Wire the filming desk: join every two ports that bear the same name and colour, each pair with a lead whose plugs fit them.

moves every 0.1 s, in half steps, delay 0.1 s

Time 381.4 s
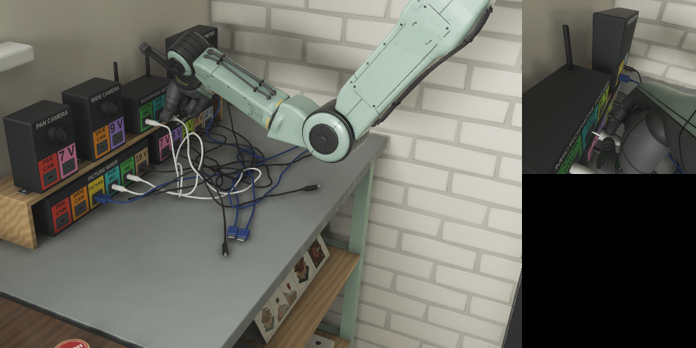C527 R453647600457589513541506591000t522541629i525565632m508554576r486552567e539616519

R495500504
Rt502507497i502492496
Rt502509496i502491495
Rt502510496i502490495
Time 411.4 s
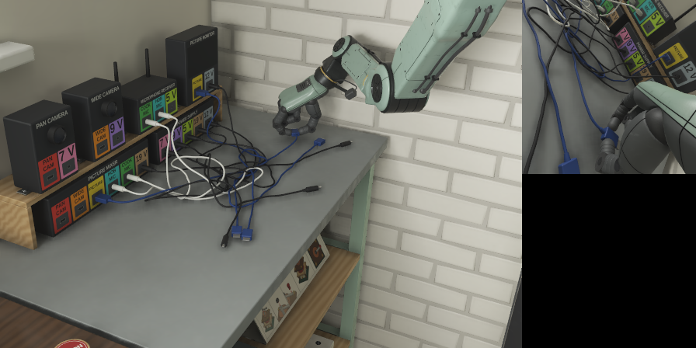C527 R529674642497598521401500484005t523539629i524573631m508554575r486552567e575608554

R494518502
R496516501500498500500
Rt503525486i505476485
Rt502521489i504479488m500501498r500501498
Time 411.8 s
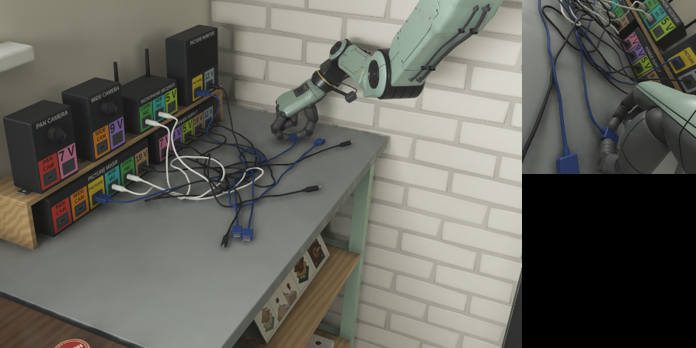C527 R528677643495598521403500477005t523539629i524573631m508554575r486552567e574603560

R502500499t501517491i503483490
Rt501513493i503486492
Ri503486493r500500501
Rt501510495i502489495m500500501r500500501
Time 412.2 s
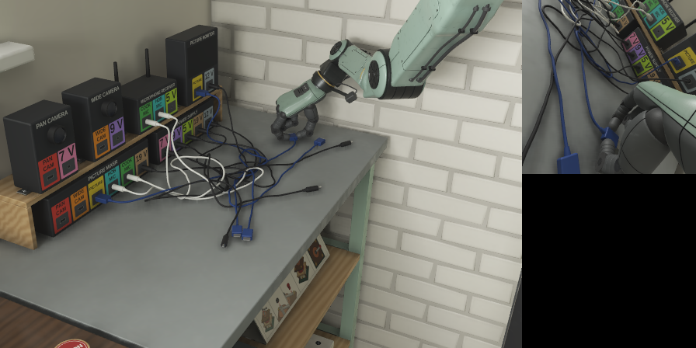C527 R528677643495598521403500477006t523538629i524573631m508555574r486553565e574603560

Rt500504499i500496499r499500500
Rt500499500i499500500m500500501r500500499
Ri500501500m500500499
Rt500499500m500500499
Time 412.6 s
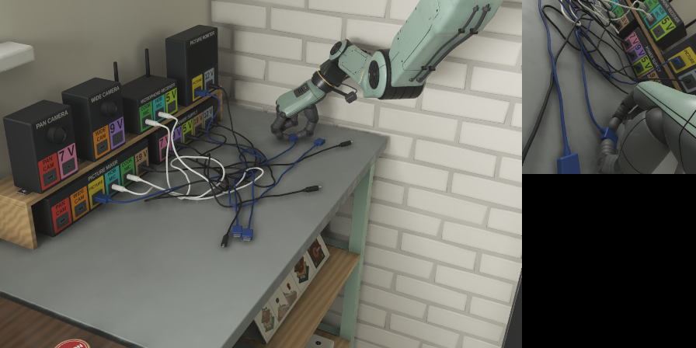C527 R528677643495598521403500477008t523537629i524574632m508555575r486552566e574603560

Rt500499500i500501499
Rt500497500i500503499m500500501r500500501
Rt500493501i499507499m500499505r500498504
R500500500t499493500i499507499m500499507r500499507
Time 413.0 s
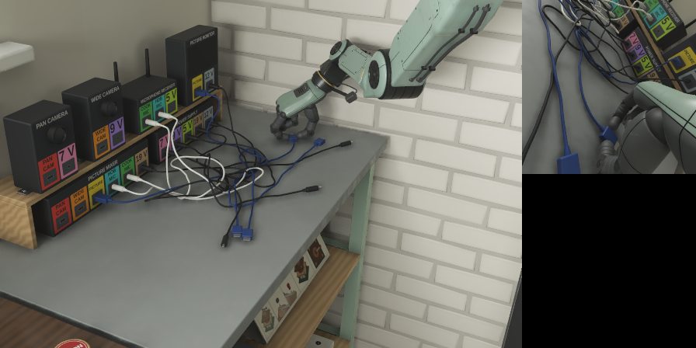C527 R528677643495598521403500477011t523535629i524577631m508555574r486552566e574603560

Rt499497500i499504500m500497509r500499508
R500498500m500498509r500499506
R500490500m500499508r500499506
R500484500m500501506r500498505
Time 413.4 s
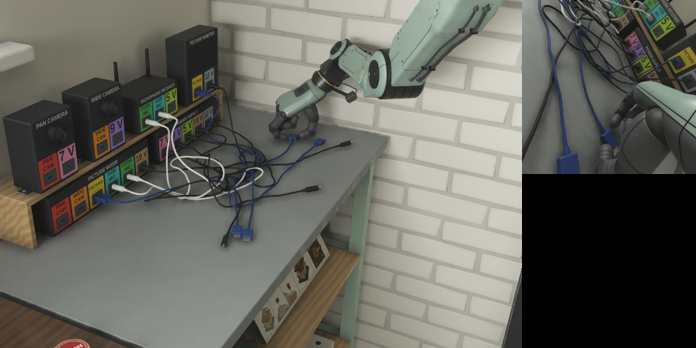C527 R528677643495598521403500477017t522531629i523582631m508551585r487550575e574603560

R500476500r500498504
R500470500500502500500
R500464500500512500500
R498460501500526500500
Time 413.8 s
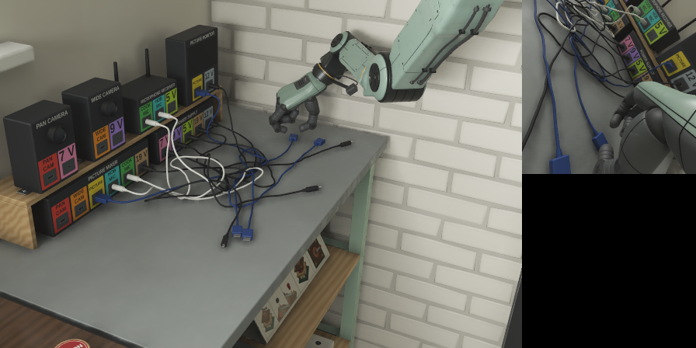C527 R528671643495598521402500479017t522531629i523582631m508553589r487548579e574604559

R497462497500540500500
R497466497500548500500
R497476499500546500500
R497484499500540500500
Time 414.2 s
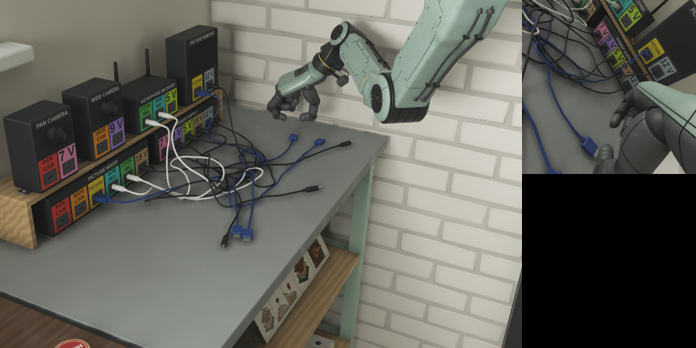C527 R528663643502598521400500510017t522531629i523582631m508553589r487548579e574612550

R500496500500528500500
R500502500500516500500
R500504500500508500500
hold
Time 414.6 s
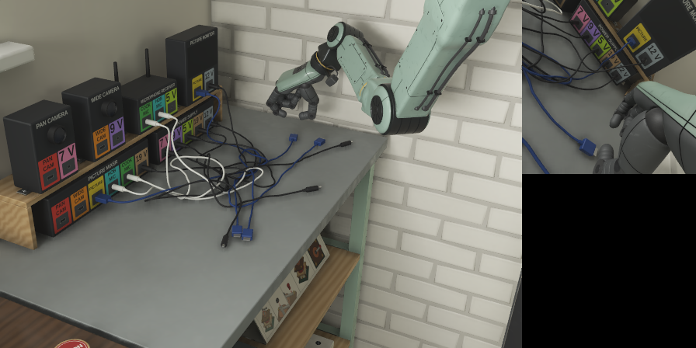C527 R528662642506598520404500528017t522531629i523582631m508553589r487548579e574615544

hold
R499494498500510500500
R499488496500524500500
R500490494500540500500
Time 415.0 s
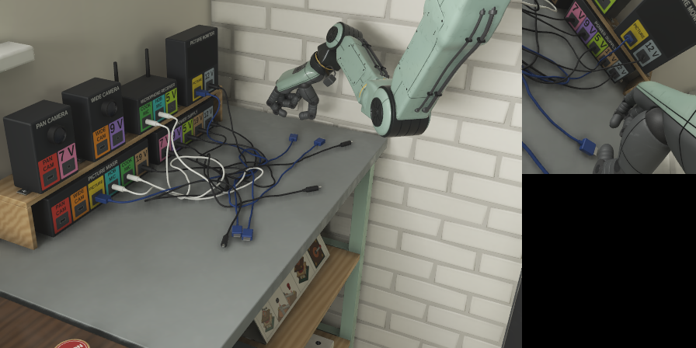C527 R528661642507598519406500534017t522531629i523582631m508553589r487548579e574616543

R499494492500552500500
R499496492502558499500
R499498492502560499500
R499498492500562500500
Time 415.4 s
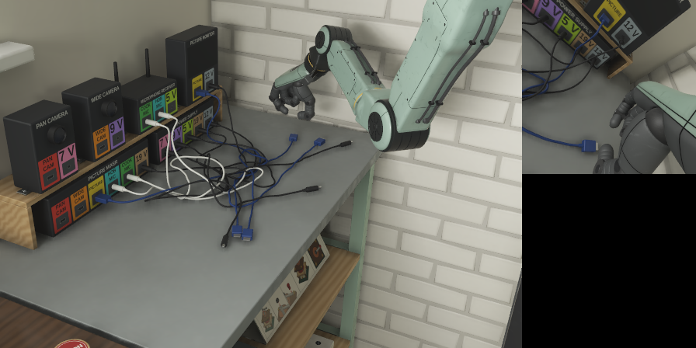C527 R529660641514598515427500568017t522531629i523582631m508553589r487548579e572620536

R499498492500562500500
R499500492499562503500
R501500491495564510500
R501500491496564518500
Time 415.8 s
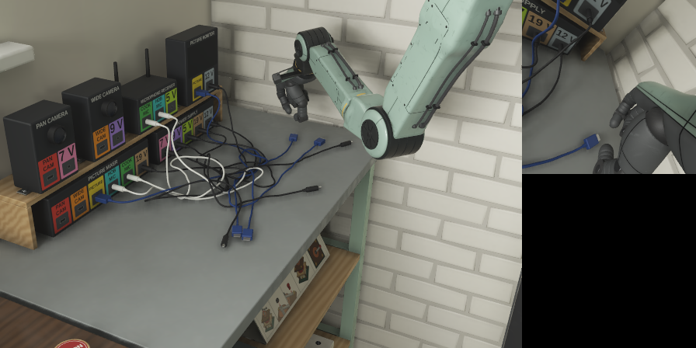C527 R529660638516598506466499594017t522531629i523582631m508553589r487548579e568622531

R501502491497564522500
R501504489499564523500
R499502490502564525500
R499504490506562525500
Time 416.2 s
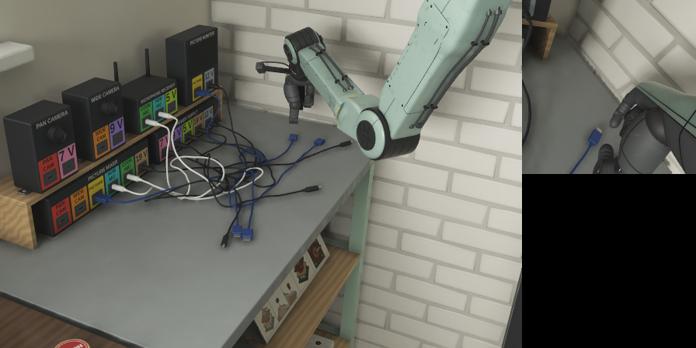C527 R528660636500600501515499599017t522531629i523582631m508553589r487548579e566622530

R499504490508562525500
R499504490511564522500
R499502490513564519500
R497504491516562518500
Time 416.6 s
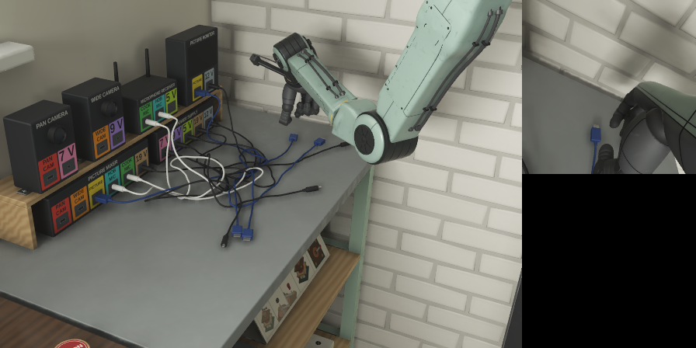C527 R527661634485598512560499580017t522531629i523582631m508553589r487548579e564622528

R497506491518562517500
R497506491520562515500
R497504491521562512500
R496506493522562509500
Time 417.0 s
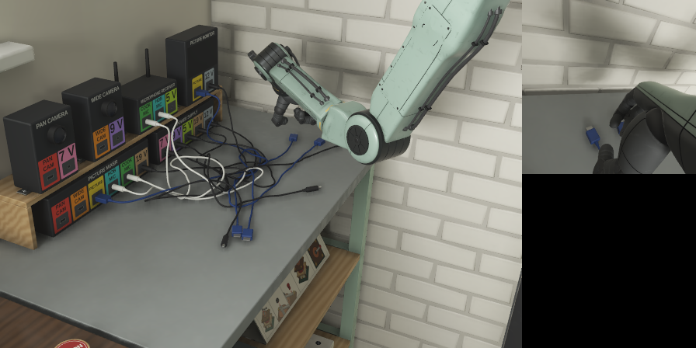C527 R527662633484593534590500544017t522531629i523582631m508553589r487548579e560622527

R496508493523560505500
R496506493520558502500
R496506493513552502500
R497506497509542501500
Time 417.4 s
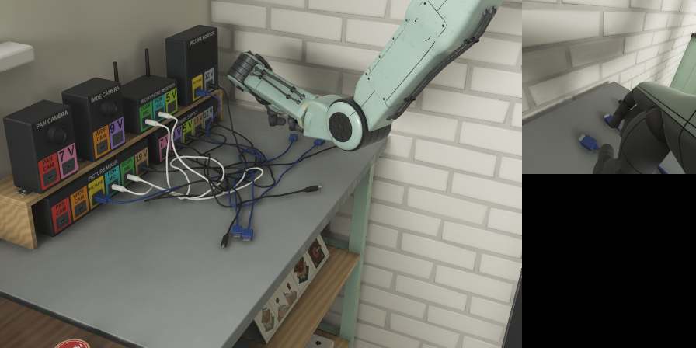C527 R527663632500585553600500500017t522531629i523582631m508553589r487548579e552617531

R499508498503528501500
R499508498500516500500
hold
hold
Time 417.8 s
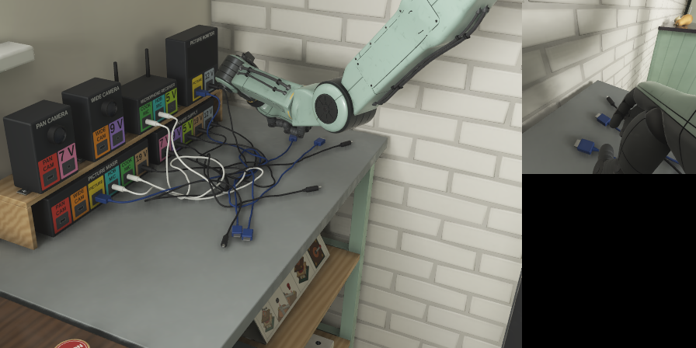C527 R527664632510583554598500481017t522531629i523582631m508553589r487548579e545611537

hold
R503506508
R503514516
R504520524
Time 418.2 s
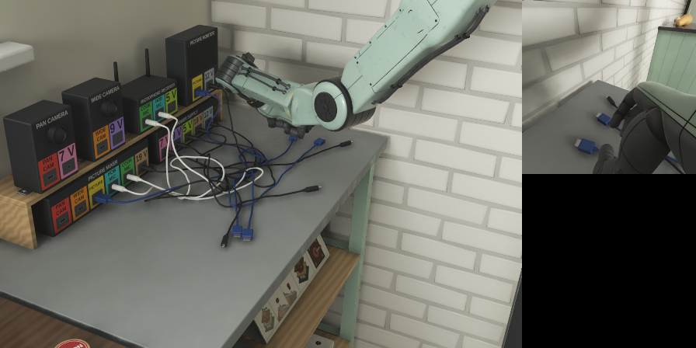C527 R527665633510583554598500481017t522531629i523582631m508553589r487548579e545610538

R506526530
R507534534
R506536532
R504534520
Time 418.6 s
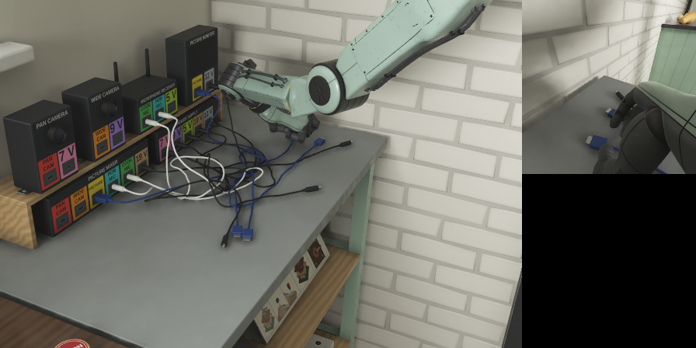C527 R529672640510583554598500481017t522531629i523582631m508553589r487548579e543604544

R501532508
R501524502
R500514500
R499506498498502501500
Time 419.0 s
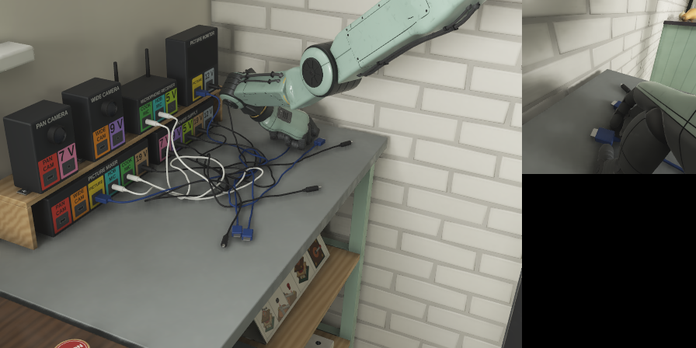C527 R529678642510583554598500481017t522531629i523582631m508553589r486548579e539598550

Rr500500501
R500506500500500500500
Ri500499500r500501501
Rt499501500i500498500
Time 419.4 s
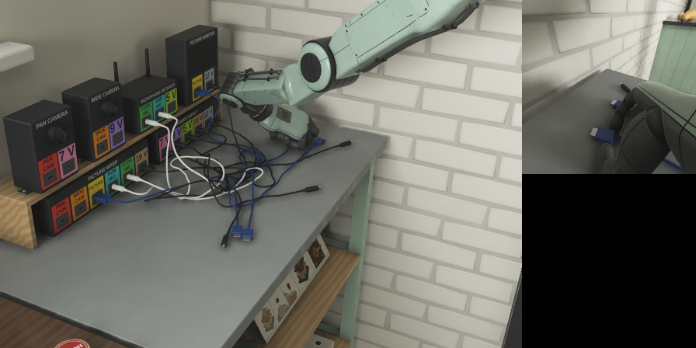C527 R529678642511584553598500481016t523532629i523582631m508553589r486548580e538596552

Rt500504500i501495500
Ri501495500
Rt500504500i501495500
Ri500495500
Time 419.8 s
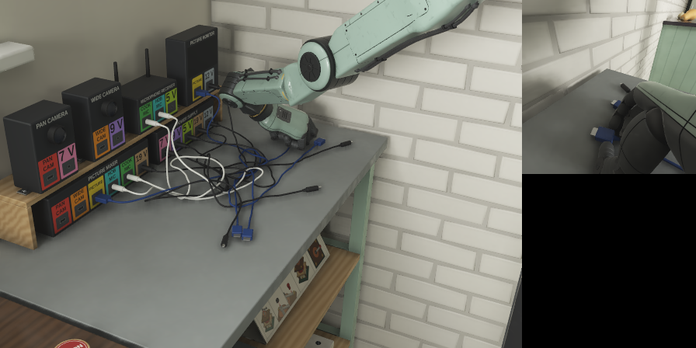C527 R529678642511584553598500481011t523535629i524577631m508553589r486549580e538595552

Ri500495500
Rt499502500i500495500
Rt500502498i501496498r500500499
Rt501514493i503486492m500500497r500500497
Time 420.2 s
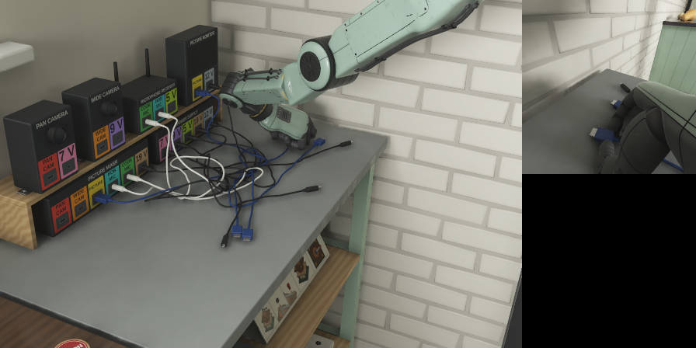C527 R529678642511584553598500481007t523536629i524573631m508553589r486549580e538595552

Rt503524487i505478485m500500496r500500496
Rt503526486i505476484
R500498500t503528485i505474483m500500496r500500496
R498490501m500500496
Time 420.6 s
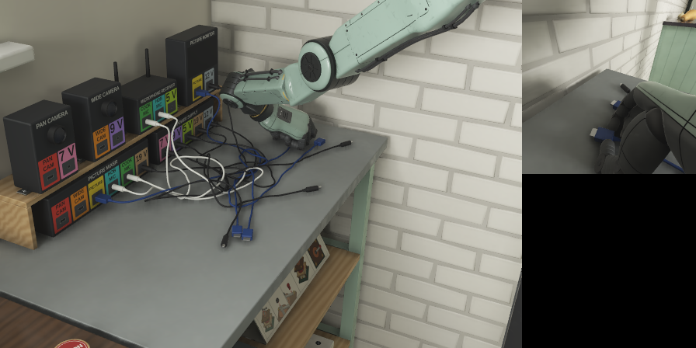C527 R529678641511584553598500481006t523538628i524573630m508553586r486549576e538595552

R500482500t503526486i505474484r500500497
R499474498t503522489i504477486m500500496r500501497
R495466491t503518491i503481488m500500496r500501497
R487456485500498500500t502514493i502485491r500501497
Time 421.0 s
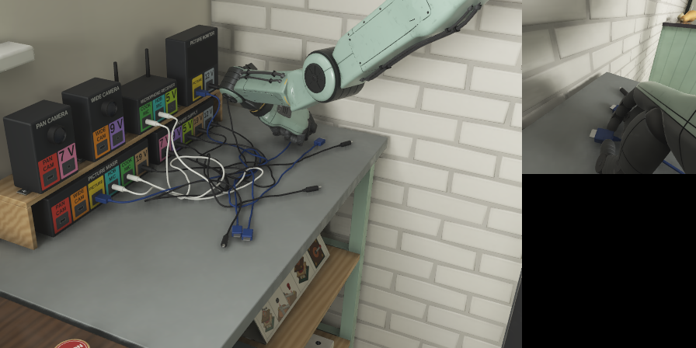C527 R529674641510584553598500481005t522538628i524572631m508553581r486549572e541600549

R478458472500492500500i502485491m500500497r500501497
R470462461502486499500t502517492i502483489m500500497r500501497
R468464454502482499500t503520490i504480488m500501497r500501497
R456464445500478500500t503523488i505478485r500501498
